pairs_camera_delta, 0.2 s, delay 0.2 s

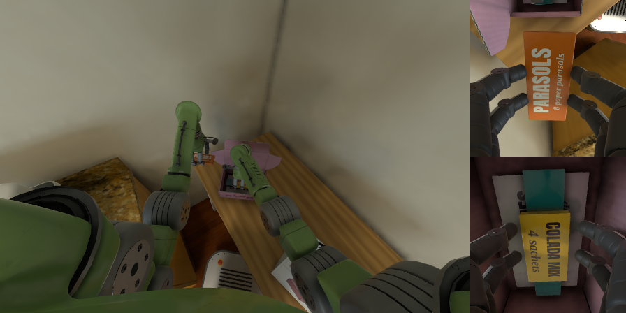R 27 135 888, 0 59 81, 12 -80 59, 64, tips 19 -40 147, 18 41 147, -18 40 146, -18 -40 146. L -155 4 727, 0 59 80, -15 80 -59, 45, tips 19 31 146, 18 -30 146, -18 -30 146, -18 31 146. Base. Camera 854, 0 -59 -81

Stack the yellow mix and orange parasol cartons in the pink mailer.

R: position x=+0 y=-5 z=-7 grip=-1 thumb thumb_x=+0 thumb_y=+0 thumb_z=+0 index index_x=+0 index_y=-1 index_z=+0 middle middle_x=+0 middle_y=+1 middle_z=+1 ring ring_x=+0 ring_y=-1 ring_z=+0 | L: position x=+0 y=+0 z=+0 grip=-15 thumb thumb_x=+0 thumb_y=-9 thumb_z=-2 index index_x=+0 index_y=+15 index_z=-4 middle middle_x=+0 middle_y=+15 middle_z=-4 ring ring_x=+0 ring_y=-15 ring_z=-4 | base forward=+0 left=+0 turn_left=+0.0
